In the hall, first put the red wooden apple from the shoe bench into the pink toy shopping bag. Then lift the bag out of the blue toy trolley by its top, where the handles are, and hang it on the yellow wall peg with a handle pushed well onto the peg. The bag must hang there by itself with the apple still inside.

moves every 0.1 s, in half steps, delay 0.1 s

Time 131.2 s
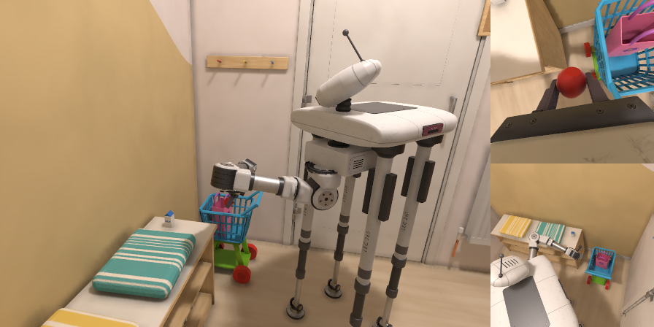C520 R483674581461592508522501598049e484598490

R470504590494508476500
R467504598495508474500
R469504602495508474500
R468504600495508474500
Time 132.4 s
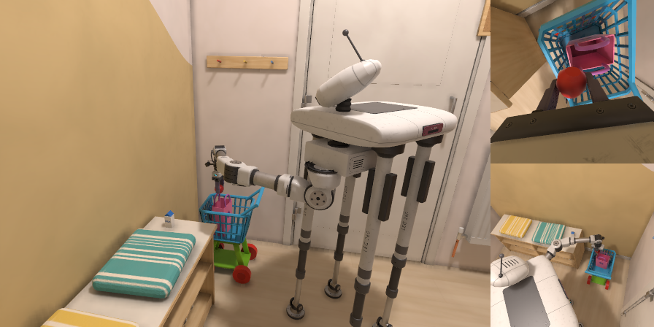C520 R468676624500600500533500594049e491611536

hold
hold
R497518503
R494538507500502500500
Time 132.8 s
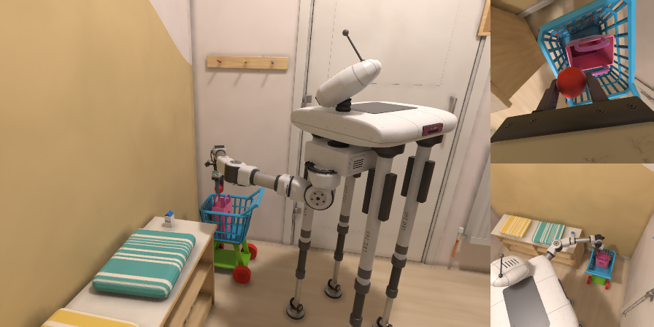C520 R468676624500600500533500594049e491612537

R493560510
R495568509
R495572504
R496570502
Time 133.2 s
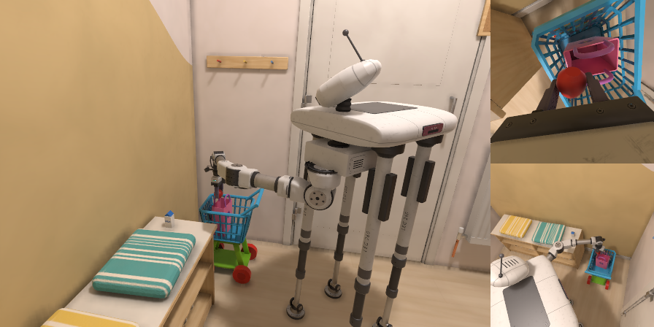C520 R467684626500600500534500594049e493617540

R503556507
R505540515
R507526521500508500500
R506520524500516500500
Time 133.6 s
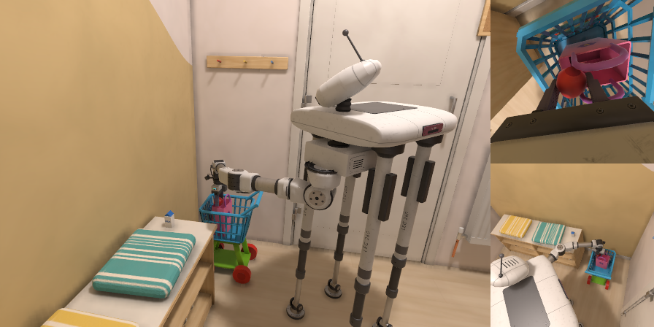C520 R467698627500600500534500594049e495623542

R506516524500524500500
R505514522503530501500
R504516518503532501500
R503518516500530500500
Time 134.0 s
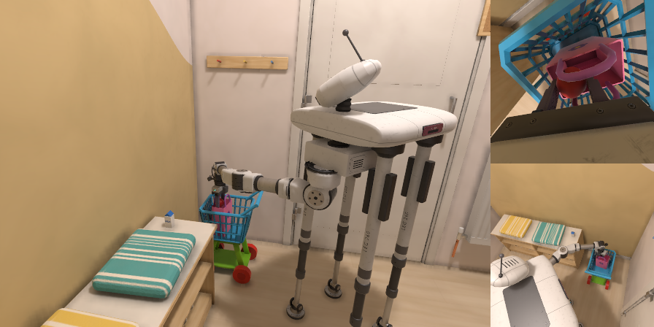C520 R469702632500600500548500588049e499626548

R503522512500520500500
R502518505500510500500
R500512500
R501504502
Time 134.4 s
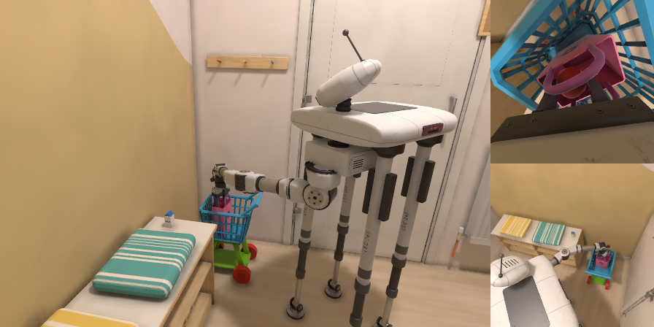C520 R469706634500600500561500579049e502628552

hold
hold
R498500501500500500514
hold
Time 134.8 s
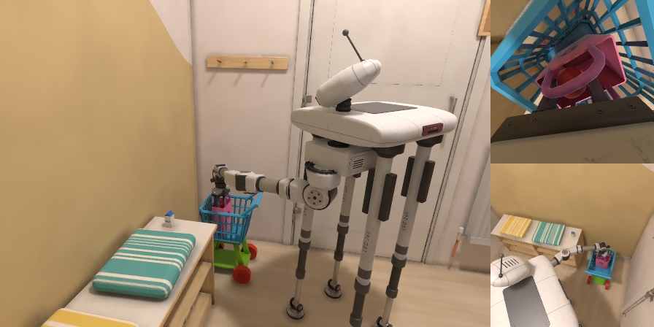C520 R469706634500600500561500579049e503629552

R500500500
hold
hold
hold
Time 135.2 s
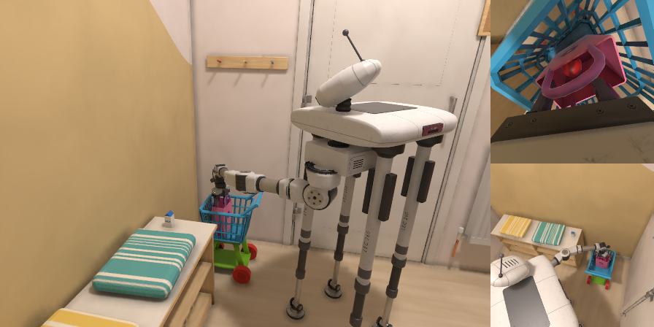C520 R469707634500600500561500579063e503629552

R500494500
R500468500
R500434500
R500404500
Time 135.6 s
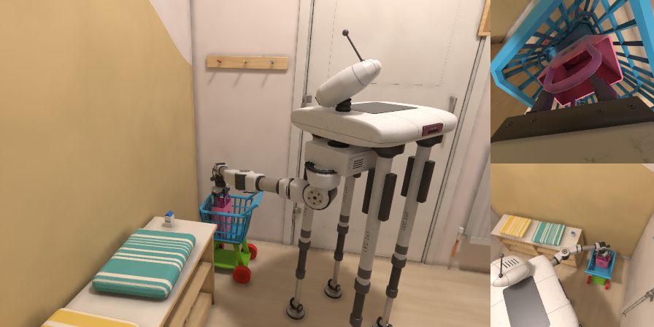C520 R469702635500600500561500579063e502627552

R503392501501500502474
R505398502502492505500
R509414505507484510500
R510452508509476516500
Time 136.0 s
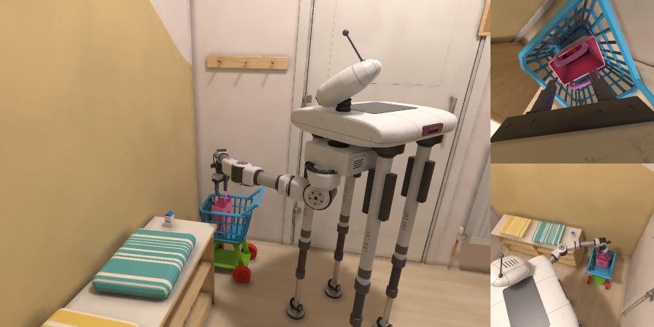C520 R470684635498600501559500580063e498616548

R513486509513472518500
R516510511513470520500
R513510509514468522500
R516510511514468522500
